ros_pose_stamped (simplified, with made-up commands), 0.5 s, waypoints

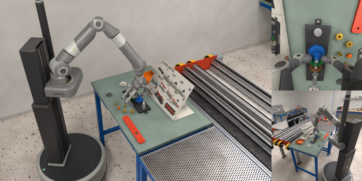R 590 109 81, 0 0 -100, -84 -54 0, 26, tips 0 -26 158, 30 125 157, 0 23 160, -30 125 157. Base. Camera 704 -1501 1352, -7 80 -60, 100 9 0
pose: {position: {x: 0.5904, y: 0.1088, z: 0.0811}, orientation: {x: 0.877, y: -0.480, z: 0.000, w: 0.000}}
gripper: {position: 0.0258}
thumb: {thumb_x: 0.0000, thumb_y: -0.0260, thumb_z: 0.1576}
index: {index_x: 0.0303, index_y: 0.1249, index_z: 0.1567}
middle: {middle_x: 0.0000, middle_y: 0.0231, middle_z: 0.1598}
ring: {ring_x: -0.0303, ring_y: 0.1248, ring_z: 0.1569}
base: {forward: 0.0000, left: 0.0000, turn_left: 0.000}

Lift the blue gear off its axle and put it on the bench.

pose: {position: {x: 0.5903, y: 0.1087, z: 0.0814}, orientation: {x: 0.877, y: -0.480, z: 0.000, w: 0.000}}
gripper: {position: 0.0117}
thumb: {thumb_x: 0.0000, thumb_y: -0.0194, thumb_z: 0.1576}
index: {index_x: 0.0303, index_y: 0.1248, index_z: 0.1568}
middle: {middle_x: 0.0000, middle_y: 0.0147, middle_z: 0.1598}
ring: {ring_x: -0.0303, ring_y: 0.1250, ring_z: 0.1569}
